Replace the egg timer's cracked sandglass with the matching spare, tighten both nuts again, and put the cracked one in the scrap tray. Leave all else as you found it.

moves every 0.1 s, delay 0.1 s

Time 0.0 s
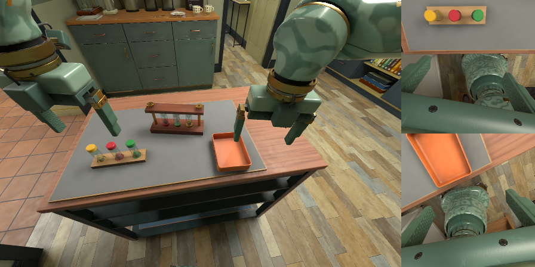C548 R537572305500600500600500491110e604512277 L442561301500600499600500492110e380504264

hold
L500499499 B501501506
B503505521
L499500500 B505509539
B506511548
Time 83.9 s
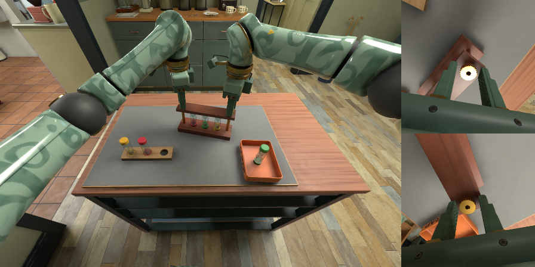C548 R527585348500600500542500591034e577532295 L484587357499600499480501598034e438555307

R500499499500497500500 L500499499500497500500
R500499499500482500500 L500499499500482500500
R500499499500466500500 L499499499500466500500
R500499499501453500500 L499499500500453500500
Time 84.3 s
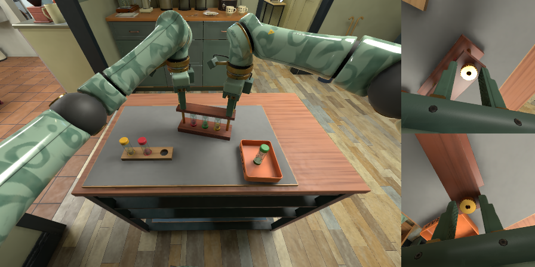C548 R527585348500600500534500594034e577531295 L484587357499600499472501596034e438554307

R500500499501446500500 L500499500500446500500
R501500499500443500500 L500499499500442500500
R500499500500442500500 L500499499501442500500
R499499500500443500500 L500499499501443500500
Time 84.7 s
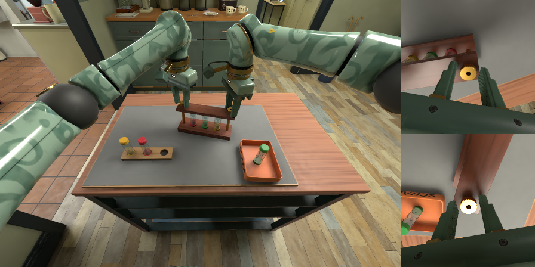C548 R527585348500600501462499592034e577529295 L484587357499600499414500551034e435549307

R500499499500442500500 L500499499500443500500
R500499499500442500500 L500499499500443500500
R500499499500442500500 L500499499500442500500
R500500499500443500500 L500499499500443500500
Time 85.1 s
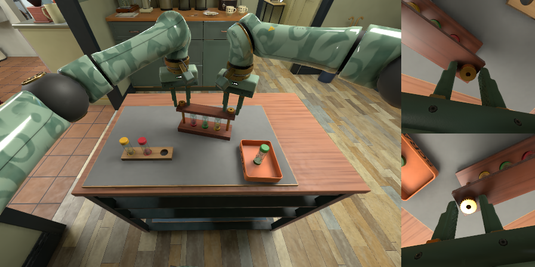C548 R527585348500600500406500534034e577527295 L484587357499600500404499471034e433544308

R500500499500442500500 L500499500500442500500
R500499499500443500500 L500499500500443500500
R500499500501442500500 L500499499500442500500
R500499500500442500500 L499499499500442500500
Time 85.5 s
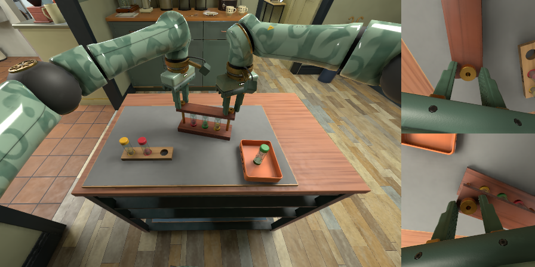C548 R527585348500600500407500463034e576525294 L484587357499600499447499415034e432539307

R500499499500442500500 L500499499500442500500
R500499499500442500500 L500499499500442500500
R500499499500442500500 L500499499500442500500
R500499499500442500500 L500500499500442500500
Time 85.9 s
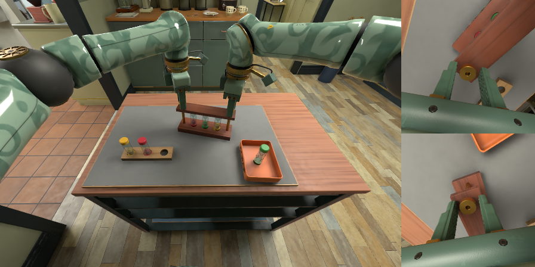C548 R527585348500600501474501403034e576524294 L484587357499600499537499407034e432534307

R500499499500443500500 L500499499500443500500
R500500500500442500500 L500499500500443500500e502484497
R500500500500443500500 L500499500500443500500
R500499499500443500500 L500499499500443500500
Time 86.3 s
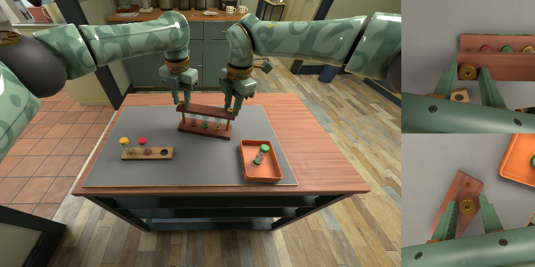C548 R527585348500600501555501416034e575522294 L484587357499600499594500465034e433528306

R500499499500444500500 L500499499500444500500
R500499499500447500500 L500499499501448500500
R500499500500456500500 L500499499501456500500
R500499500500474500500 L500499499500474500500
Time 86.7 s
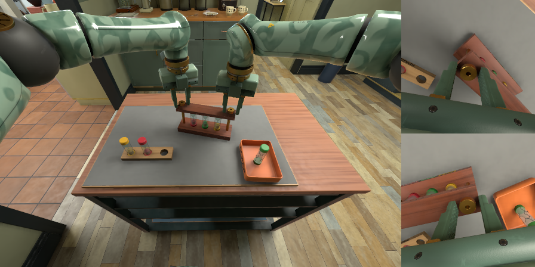C548 R527585348500600501598501481034e575522294 L484587357499600499590501543034e434523305

R500499499500490500500 L500499500500490500500
hold
hold
R500499500500501500483 L500499499500501500482
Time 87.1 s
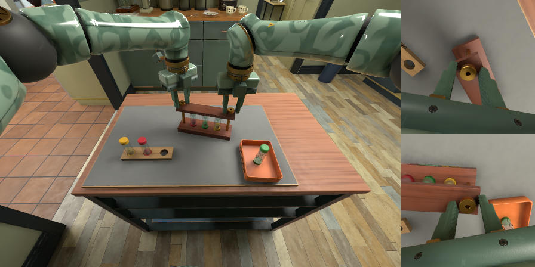C548 R527585348500600501600500505034e575521294 L484587357499600499577501563034e435522305

hold
hold
hold
R500500499500502500500 L500500499500503500500
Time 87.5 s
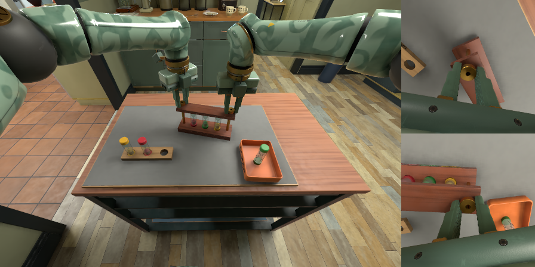C548 R527585348500600501600500504023e575521294 L484587357499600499578501563022e435522305

R500500499500517500500 L499500499500517500500
R500500499500534499500 L499500499500534500500e497505501
R499500499500547499500 L499500499500547500500
R499500499500554500500 L499500499500554500500
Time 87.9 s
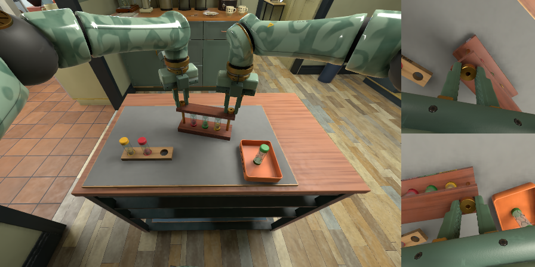C548 R527585348500600501596501471023e575522294 L484587357499600500594501534022e434523305

R499500499500557500500 L499500499499556500500
R500500499500558500500 L499500499500558500500
R500500499500558500500e501506502 L499500499500558500500
R500500499500558500500 L499500499500558500500
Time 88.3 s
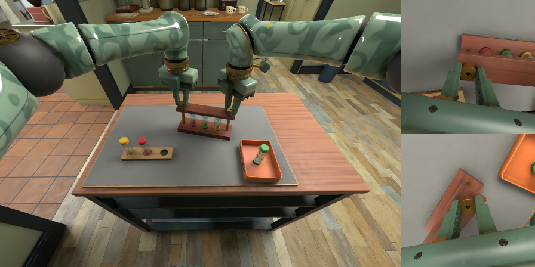C548 R527585348500600501544501410023e575522294 L483587357499600500589500454022e432529306

R500500500500557500500 L499500500500557500500
R500500499500557500500 L499500500500557500500
R500500499500558500500 L499500500500558500500e500511501
R500500499500557500500 L499500500500557500500
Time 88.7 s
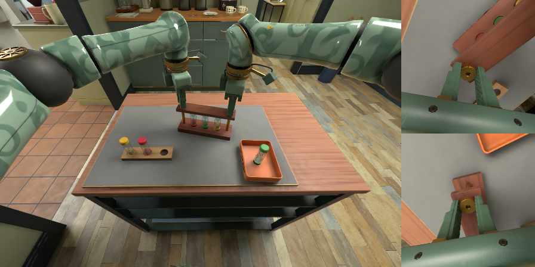C548 R527585348500600501464501407023e576524294 L484587357500600500527500404022e432535307

R500500500500558500500 L499500500500558500500
R500500500500558500500 L499500500500557500500
R500500499500558500500 L499500500500557500500
R500500499500557500500 L499500500500557500500
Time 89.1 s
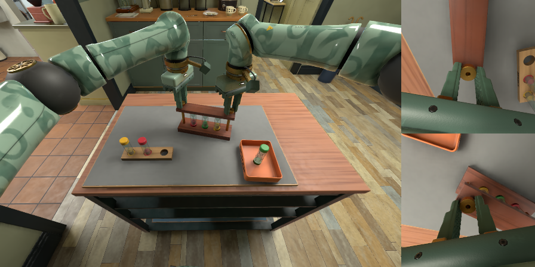C548 R527585348500600501407500464023e576526295 L483587357500600499447499415022e432540308

R501500499500557500500 L500500500500558500500
R501500499500557500500 L500500500500557500500
R501500499500559500500 L500500500500558500500
R500500499500558500500 L500500500500558500500
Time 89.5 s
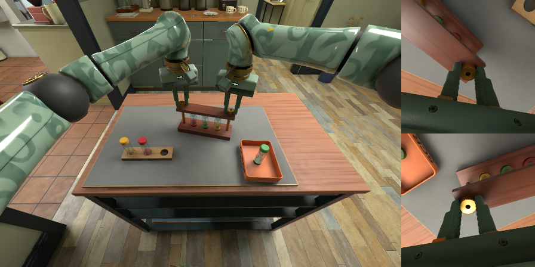C548 R527585348500600501410500544023e576527295 L484587357500600499402499483022e433545308

R500500499500557500500 L500500500500557500500
R500500499500558500500 L500500500500558500500
R500500499500558500500 L500501499500558500500
R500500499500557500500 L501501499500557499500
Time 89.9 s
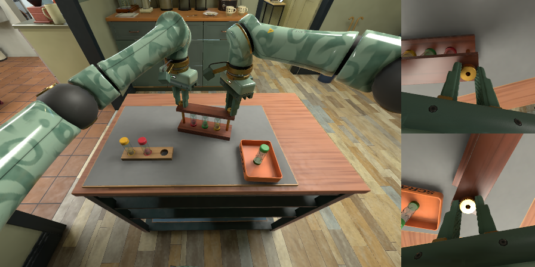C548 R527585348500600500472500596023e577529295 L483587358499600499421500561022e436550307

R501500499500552500500 L501501499500552499500
R501500499500544500511 L501501499500544499512
R500500499500527500500 L501501499500527500500
hold
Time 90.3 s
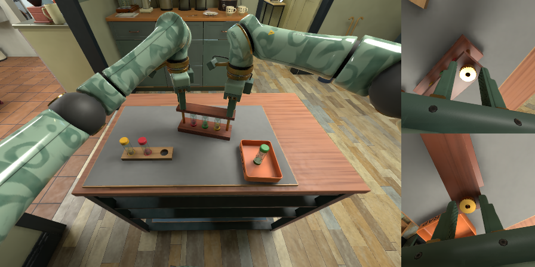C548 R527585348500600500535500594034e577531295 L483587358499600499472501596034e438554307

hold
R500499500500497500500 L500499499500497499500
R500499500500483500500 L500499499500482499500
R500499500500466500500 L500499499500466500500
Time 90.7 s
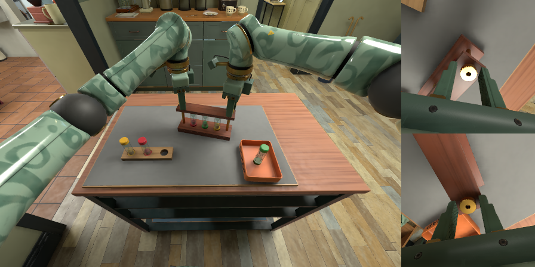C548 R527586348500600500540500592034e577532295 L484588357500600499477501597034e438555307

R500499499501453500500 L500499499500453500500
R500499499501446500500 L499499499500446500500
R500499499500443500500 L499499500500443500500
R499499499500442500500 L500498500500443500500
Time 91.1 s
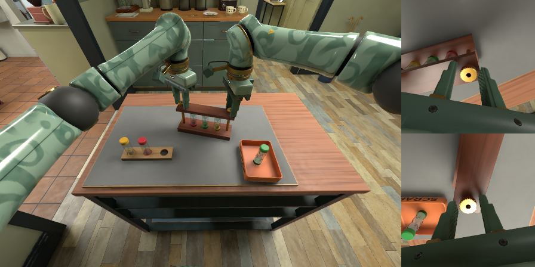C548 R527585348500600501472499596034e577530295 L483588357500600499420500560034e435551307

R500499499500442500500 L500499499500442500500
R500499499500442500500 L500499499500442500500
R500499500500442500500 L500499499500442500500
R499499499500443500500 L500499499500443500500
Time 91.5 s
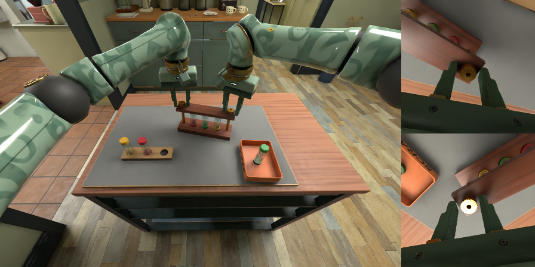C548 R527585348500600501415500553034e577527295 L483588357500600500400500492034e433546308

R500500499500442500500 L500499499500443500500
R500499499500442500500 L500499500500442500500
R500499500500442500500 L500499499500442500500
R500499500500443500500 L499499499500443500500
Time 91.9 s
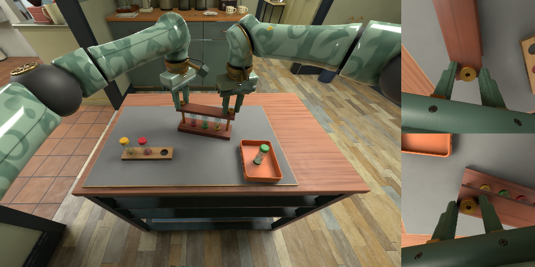C548 R527585348500600500407500463034e576525294 L484588357499600500447499415034e432541308

R500499499500442500500 L499499499500442500500
R500499499500442500500 L500499500499442500500
R500499499500442501500 L501499500500442500500
R500499500500442501500 L500499499500442500500
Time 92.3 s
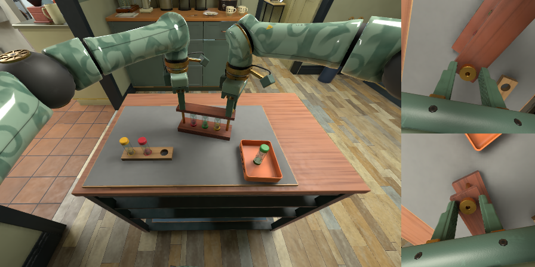C548 R527585348500600501464501407034e575524294 L483588357499600499527499404034e432536307

R500499499500442500500 L499499499500442500500
R500499499500443500500 L499499499500443500500e502483498
R500500499500443500500 L500499499500443500500
R500500499500443500500 L500499499500443500500
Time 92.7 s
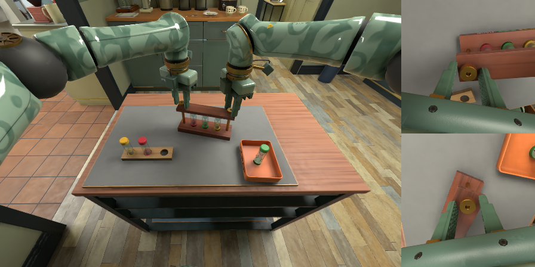C548 R527585348500600501545501411034e575523294 L483588357499600499590500456034e433530307

R500499499500442500500 L500499499500442500500
R500499500500444500500 L500499500500444500500
R500499500500448500500 L501499500500449500500
R500499499500456500500 L500499499500456500500
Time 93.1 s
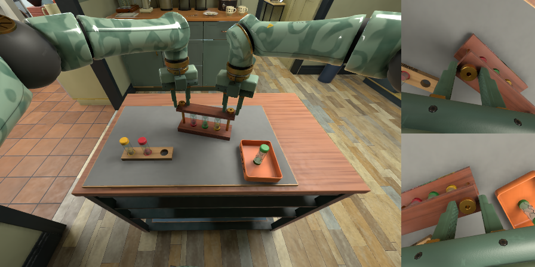C548 R527585348500600501596500472034e575522294 L483588357499600499594501535034e434525306

R500499499500474500500 L500499499501474500500
R500499499500490500500 L500499499501490500500
hold
hold
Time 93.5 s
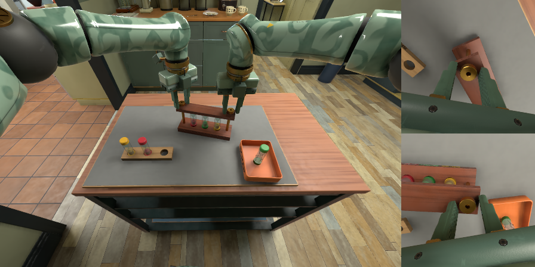C548 R527585348500600501600500504034e575521294 L483587357499600499577501563034e435522305

R500499500500500500483 L500499499500501500482
hold
R500500499
L499499500500500500500
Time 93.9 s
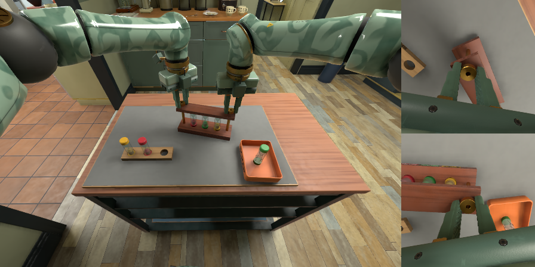C548 R527585348500600501600500504022e575521294 L484587357499600499578501563022e435522305

R500500499500503500500 L499500500500503500500
R500500499500518500500 L499500500500517500500
R500500499500534499500 L499500500500534500500
R500500499500547499500 L499500500500547500500e496508501
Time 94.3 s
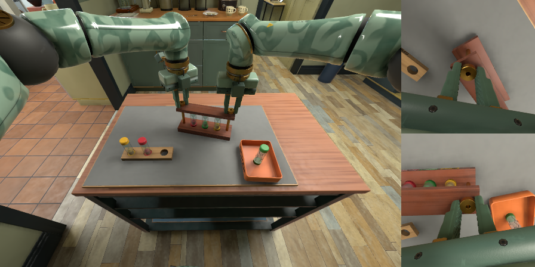C548 R527585348500600501599500488022e575522294 L483587357499600499587501550022e434523305

R499500499500554499500 L499500500500555500500
R499500499500557499500 L499500500500557500500
R499500499500558499500 L499500500500558500500
R500500499500558500500e503506501 L499500500500557500500
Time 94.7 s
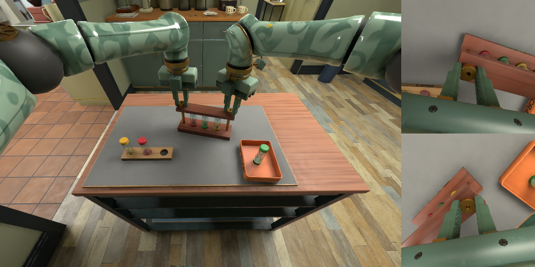C548 R527585348500600501562501422022e575522294 L483588357499600499597500474022e433527306

R500500499500558500500 L499500499500558500500
R500500500500557500500 L499500500500557500500
R500500500500558500500 L499500500500558500500
R500500500500558500500 L499500500500558500500
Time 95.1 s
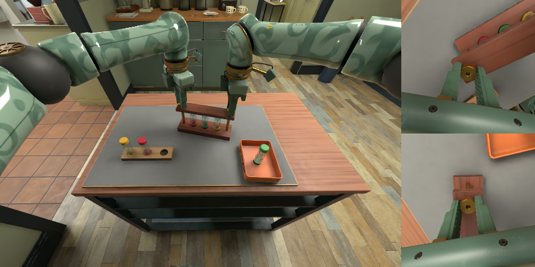C548 R527585348500600501484501401022e575524294 L483587357499600499546500411022e432533307

R500500500500558500500 L500500500500557500500
R500500500500558500500 L500500500500557500500e502509501
R500500500500558500500 L500500500500558500500
R500500500500557500500 L500500500500558500500
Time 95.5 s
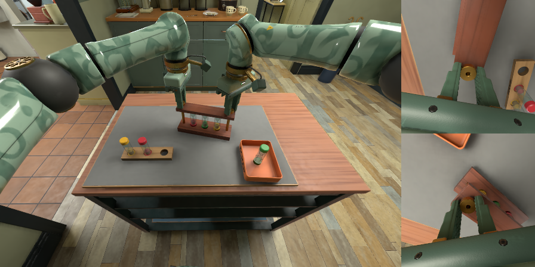C548 R527585348500600501416500446022e576525295 L483587358500600499465499406022e432539308

R501500500500557500500 L500500500500558500500
R501500500500558500500 L500500499500558500500
R501500499500559500500 L500500499500558500500
R501500499500558500500 L500500499500557500500
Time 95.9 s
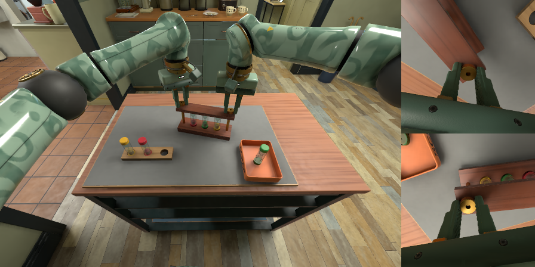C548 R527585348500600501401500515022e576527295 L483587358500600499411499454022e433543308

R501500499500558500500 L500500500500558500500
R501500499500557500500 L500500500500557500500
R501500499500557500500 L500500499500557500500
R501500499500558500500 L500500499500557500500
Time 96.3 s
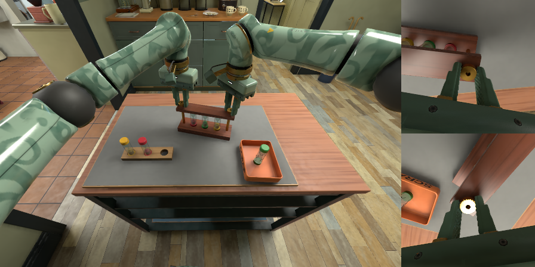C548 R527585348500600501454499589022e577529295 L484588358499600499410500544022e435549307

R501500499500556500500 L500500499500556500500
R501500499500552500500 L500500499500552500500
R501500499500544500512 L500500499500544500511
R501500499500527500500 L500500499500527500500
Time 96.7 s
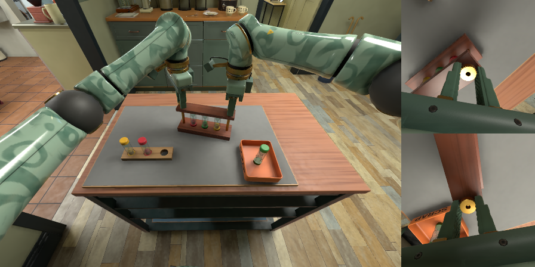C548 R527585348500600501528499596023e577531295 L483588358499600499466500594025e437553307

R500499499500510500500
R500499499
R500499499500497500500 L501500499500497500500
R500500499500482500500 L500499499500483500500
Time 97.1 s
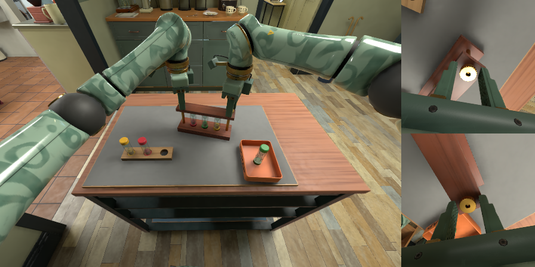C548 R527585348500600500543500590034e577531295 L483588358499600499481500598033e438555307

R500499500500465500500 L500499499500466500500
R499499499500452500500 L500499499500453500500
R499499499500446500500 L500499499500446500500
R499499499500443500500 L499499500500442500500
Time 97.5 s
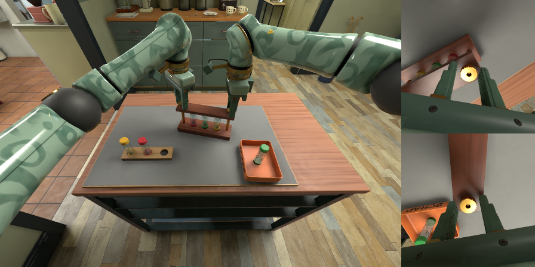C548 R527586348500600500492500600034e577530295 L484588357499600499435500576033e436552307

R500499500500443500500 L499499500500442500500
R500500499500443500500 L500499499500443500500
R500500499500442500500 L500499499500443500500
R500499499500442500500 L500499499500443500500
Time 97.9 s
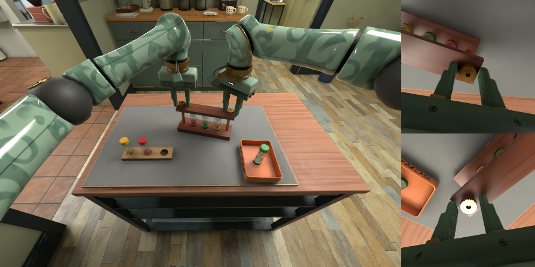C548 R527586348500600500421500562034e576528295 L483588357499600499400499503033e434547307

R500499499500443500500 L500499500500443500500
R500499500500442500500 L500499500500442500500
R500499499500443501500 L500498499500442500500
R500499500500442500500 L499499499500442500500
